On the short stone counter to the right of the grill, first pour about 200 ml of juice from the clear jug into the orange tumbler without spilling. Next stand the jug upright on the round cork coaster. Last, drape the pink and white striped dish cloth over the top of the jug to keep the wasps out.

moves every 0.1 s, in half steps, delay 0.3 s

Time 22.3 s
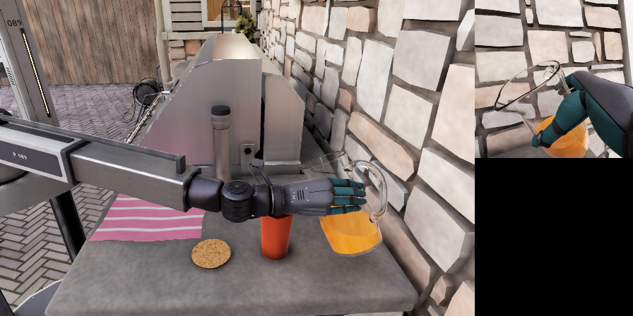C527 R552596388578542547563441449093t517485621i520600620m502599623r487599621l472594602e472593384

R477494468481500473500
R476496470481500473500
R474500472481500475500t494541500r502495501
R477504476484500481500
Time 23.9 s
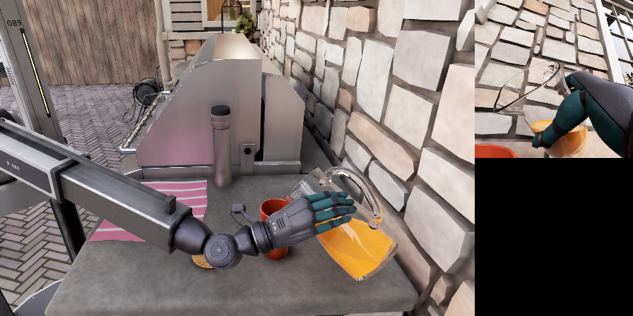C527 R543598374590523538536412468093t516484621i520600620m503599623r488599621l472594602e466608371

hold
hold
hold
hold
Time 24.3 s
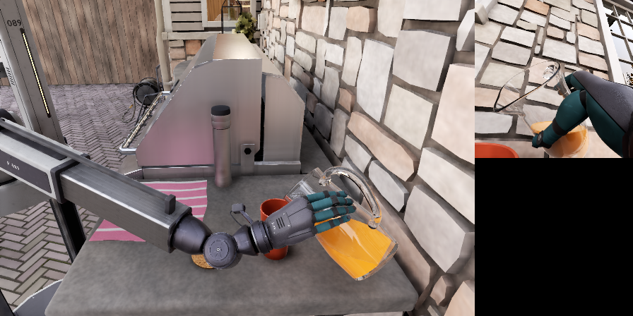C527 R543597374590524538536412469093t516484621i520600620m503599623r488599621l472594602e466608371

hold
hold
hold
Rt494540500r500494501
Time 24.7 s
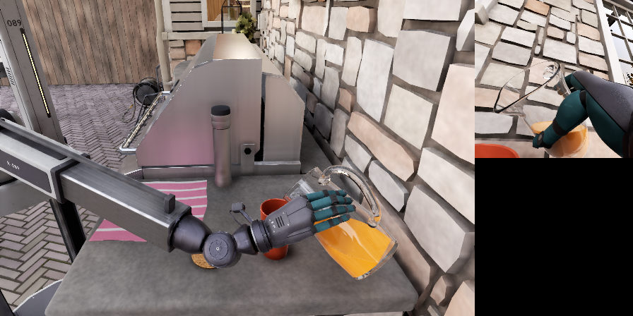C527 R543597375590524538536412469093t515484621i521600620m504599623r488599621l472594602e466608371

hold
hold
R493490497496498491500
R491490498493498483500
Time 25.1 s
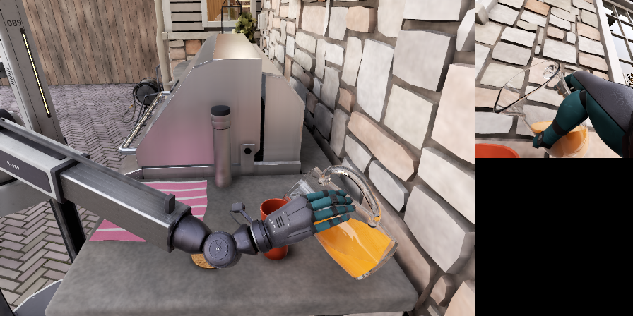C527 R543597375590524538536412469093t515484621i521600620m504599623r488599621l472594602e466608371

R489490498492498481500
R490490500490498482500
R490492500488500482500t495540500i500479503r500493501
R490494502488500482500
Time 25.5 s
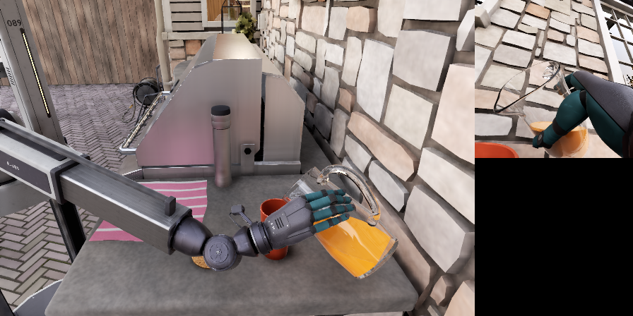C527 R542597374590520538532410471093t515484621i521600620m504599623r487599621l472594602e466609370

R491492504489500486500
R493488503489500488500
R494486503492498489500
R494486503492498489500
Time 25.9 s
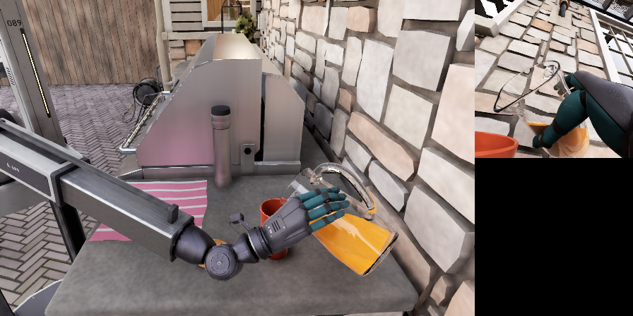C527 R541597374592513537523405476093t515484621i521600620m504599623r487598620l472594602e467613369

R494486501492500491500
R494486501494500491500
R494486501494500491500
R494486501492500491500
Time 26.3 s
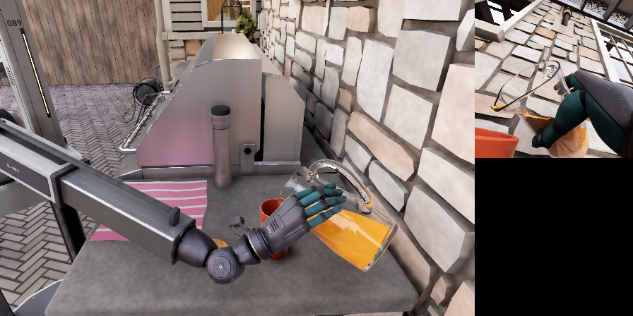C527 R540595375592509537517403481093t516484621i521600620m504599623r487598620l472594602e468614369

R494486501492500489500
R494486503492500489500
R494488503494500491500t502549499i500473503m501481499r501497500
R494488503494500491500t501552499l500498501
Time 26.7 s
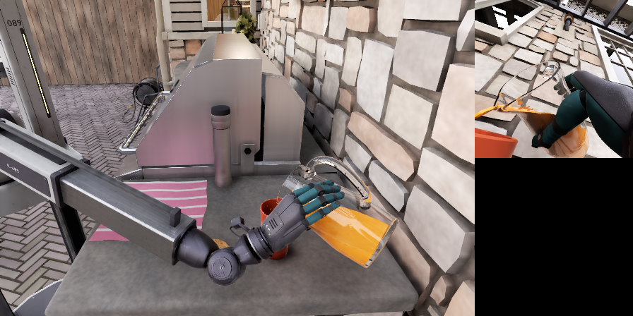C527 R540594376593507537513402484093t516484621i521600620m504599623r487598620l472594602e468614368

R494490501
Rt497552498m501482499r500496501
hold
hold
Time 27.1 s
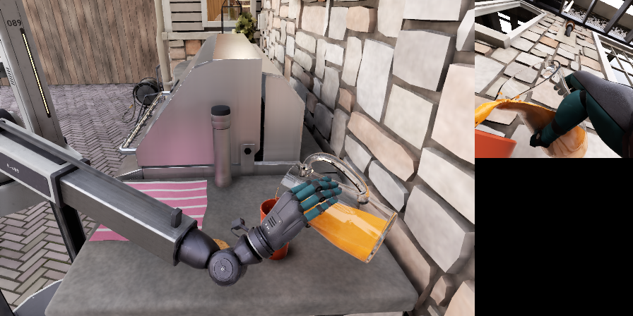C527 R539593376593504537509401488093t521484621i520599620m503598623r488597620l472594602e469614368

hold
hold
hold
hold
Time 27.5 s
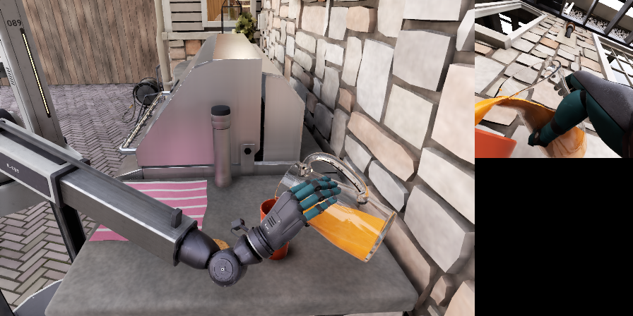C527 R539593376593503537508401488093t523484621i520599620m502597623r487596621l472592603e469614368

Rt494552498r501498500
hold
hold
hold
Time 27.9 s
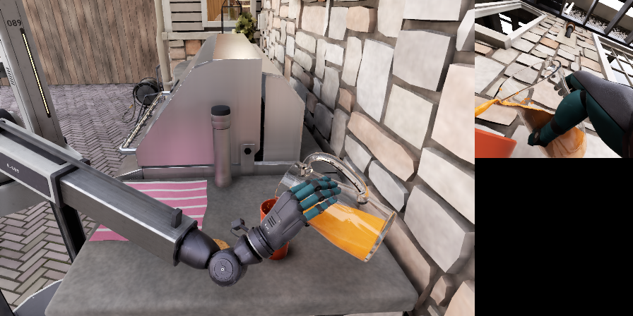C527 R539593376593503537508401488093t523484621i520599620m502597623r487596621l472592603e469614368

Rt493552498r500497500
hold
hold
Rt492552498r501496500
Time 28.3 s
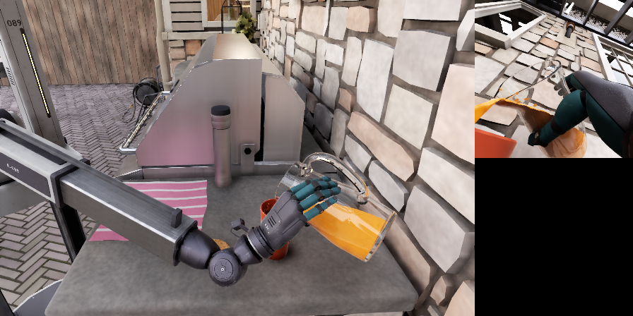C527 R539593376593503537508401488093t523484621i520599620m502597623r488597620l472592603e469614368

hold
hold
R496490501497500494500m502482499r500494501
R496490501495500493500
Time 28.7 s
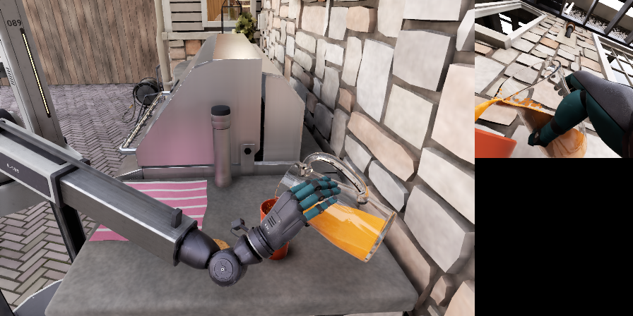C527 R539593376593503537508401488093t523484621i520599620m502598623r488596620l472592603e469614368

R494488501495500493500
R494488501495500493500
R494488501495500493500
R496490501495500493500t496553498i501472503l500499500
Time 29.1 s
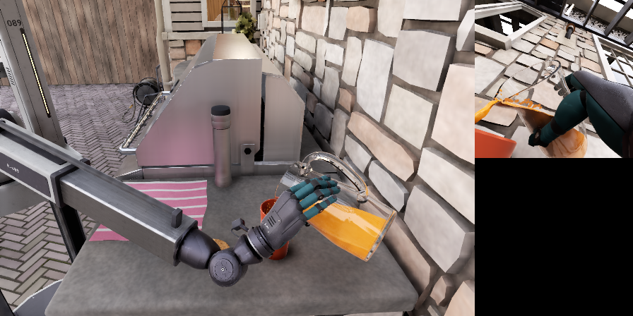C527 R539592376593502537507401489093t522484621i520599620m502598623r487596620l472592603e469614368

hold
R496492501
hold
hold
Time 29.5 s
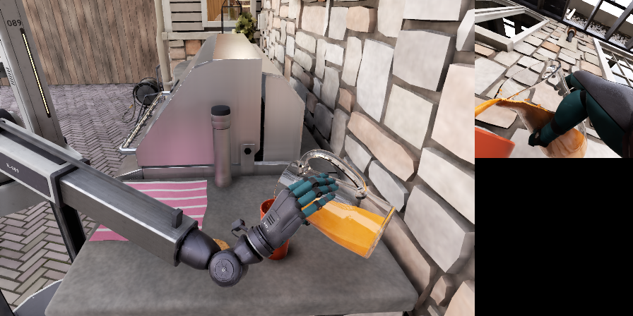C527 R538591377593501537504400491093t522484621i520599620m502598623r487596620l472592603e469614368

R498492498497500496500
hold
hold
hold
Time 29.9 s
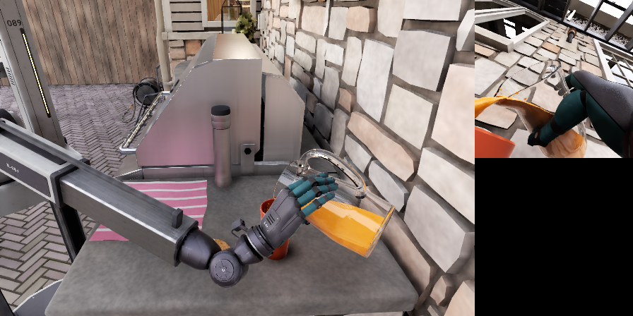C527 R538591377593501537504400492093t523484621i520599620m502597623r487596620l472591603e469614368

hold
hold
hold
hold
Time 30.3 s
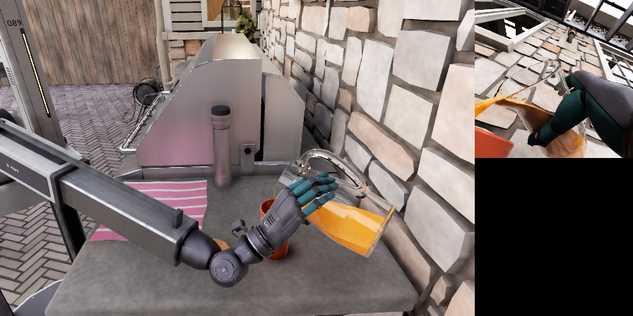C527 R538591377593501537504400492093t523484621i520599620m502597623r487596620l472591603e469614367

hold
hold
hold
hold
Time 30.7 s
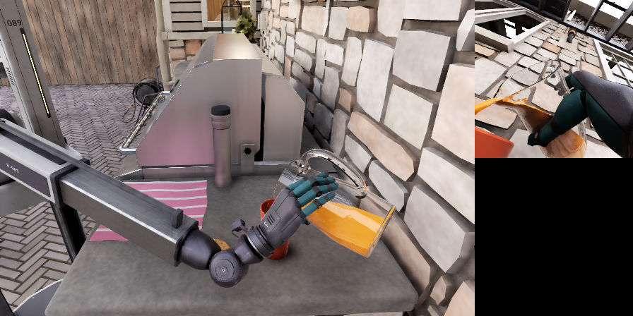C527 R538591377593501537504400492093t523484621i520599620m502597623r487596620l472591603e469614367

hold
hold
hold
hold
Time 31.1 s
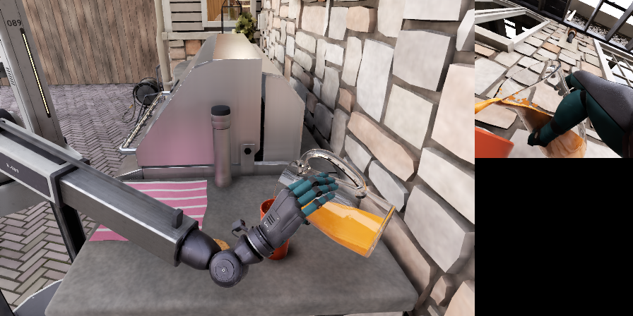C527 R538591377593501537504400492093t523484621i520599620m502597623r487596620l472591603e470614367

hold
hold
hold
hold
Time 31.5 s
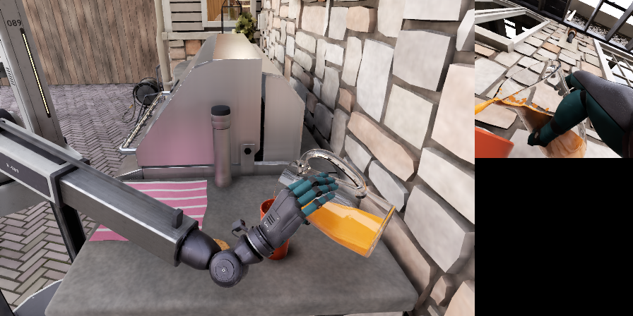C527 R538591377593501537504400492093t523484621i520599620m502597623r487596620l472591603e470614367

R498496498500500498500
R501502496505500505500
R505510493513500514500
R506516491518500521500
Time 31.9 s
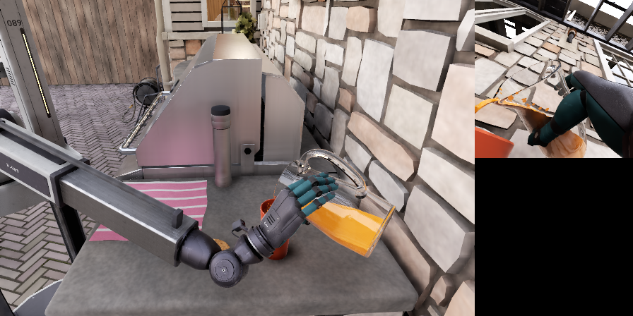C527 R538591377593501537504400492093t523484621i520599620m502597623r487596620l472591603e470614367

R508516490519500523500
R508504488519500523500
R508492486521500522500
R499484484518500521500
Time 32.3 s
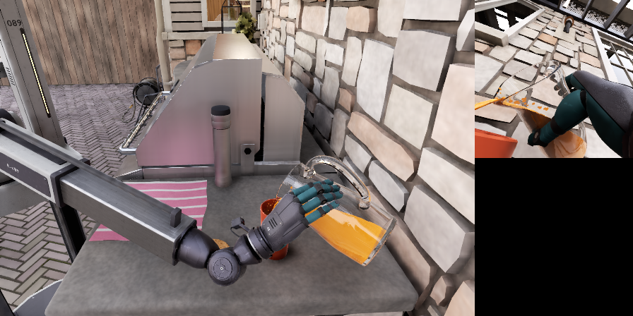C527 R540595375593507537515403483093t523484621i520599620m502597623r487596620l472591603e468614368

R484480481516500519500
R456480474514498518500
R432480466513496516500
R414482464516494519500
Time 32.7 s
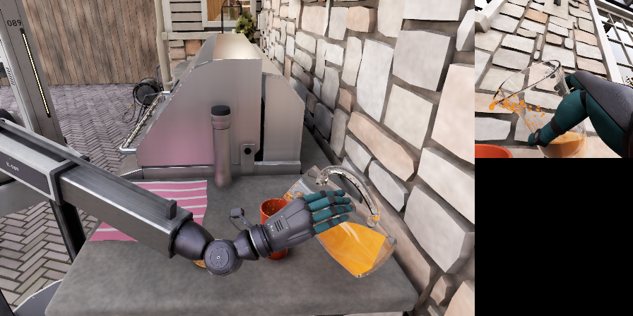C527 R542596373590519540533411468093t523484621i520599620m502597623r487596620l472591603e466609369

R408484469518492521500t497553498
R410490477519490523500
R415494482517488525500
R419496491517488525500
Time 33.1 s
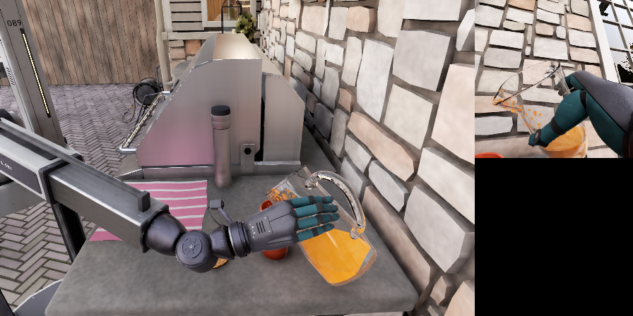C527 R530594367585527545547422459093t521484621i520600620m502598623r487596620l472591603e453601365

R424498496517488525500
R428500506515486526500t500552498
R434500515515486526500
R439502524516488528500
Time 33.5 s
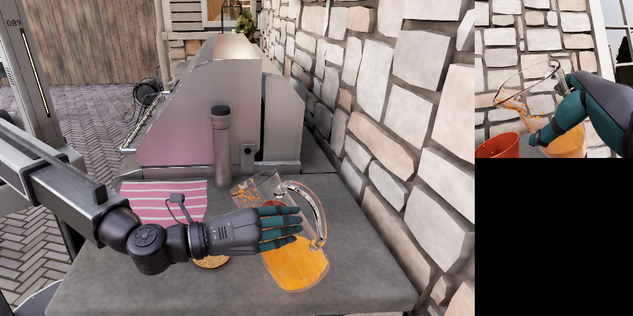C527 R512594364575536555564439454093t521484621i520600620m502598623r487596620l472591603e436594360

R443502531516488528500
R449502540513486526500
R452504548514486528500t502552498i500472503m502481499
R460508555512486528500
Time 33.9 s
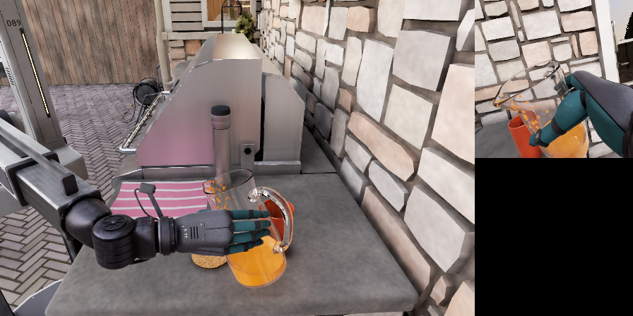C527 R497596367561543566579460454093t521484621i520600620m502598623r487597620l472591603e425588359

R464510558511486526500
R470514555508488521500t504551498
R477518547505490513500t498552498r501494501
R484520532503494506500
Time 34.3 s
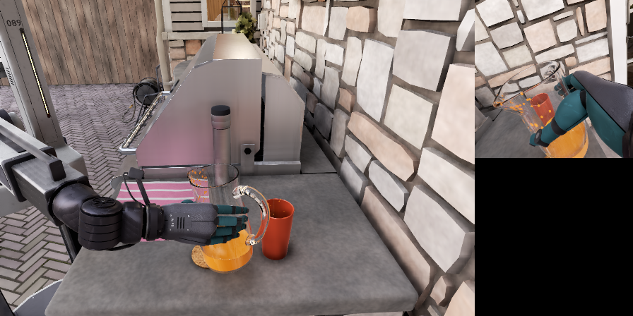C527 R487599378544548576589482459093t520485621i519600620m502598623r487597620l472591603e419583364

R489520516
R493510505
hold
hold
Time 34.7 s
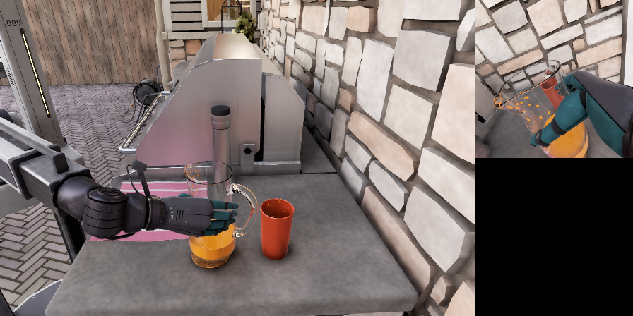C527 R482604388534549581593495464093t518485621i519600620m502599623r487598620l472591603e418584370

Rt504552498
R499494496500500502500
hold
R497494496
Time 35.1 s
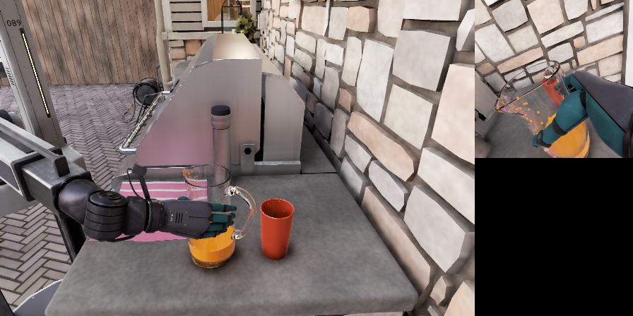C527 R481606389534548581593494465093t516485621i519601620m502599622r487598619l472591603e417586371

Rt505552498r500493501
R497494496502500500500
hold
hold
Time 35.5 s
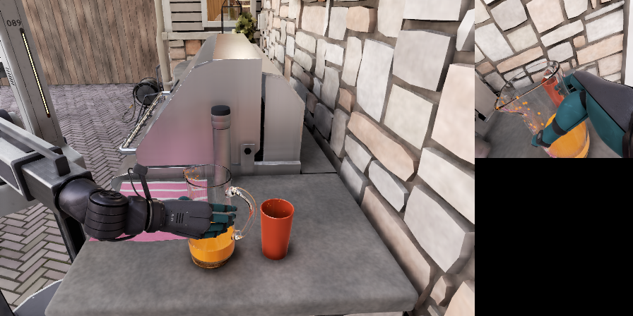C527 R481606389533549581593496465093t517485621i519601620m502599622r487598619l472591603e417585371

R498494498500500500500
R496496499
R495500497
R493504495
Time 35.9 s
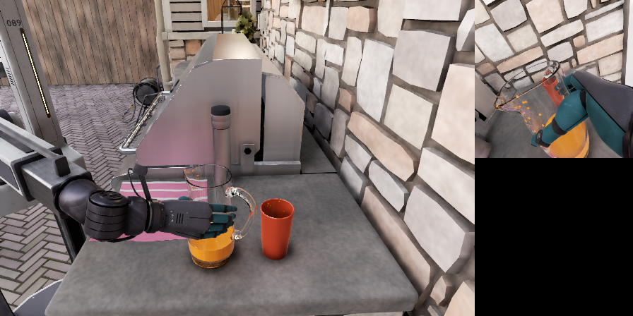C527 R481606389533548581593496465093t518485621i519601620m502599622r487598620l472591603e418586371

R493504495500500498500t505552498r501493501
R493504497
R493504497500500498500
R493504497
